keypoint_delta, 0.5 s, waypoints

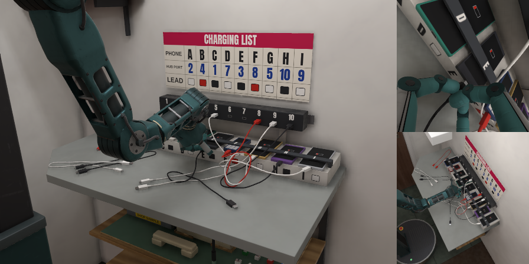R 6 438 1111, 39 72 58, 92 -36 -17, 11, tips 0 -15 137, -10 -6 124, -13 8 137. Base. Camera 491, -1 33 95, 100 3 0

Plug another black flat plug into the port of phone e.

R500508498522474517501480519t500516488i500500500m521488482 B500500500
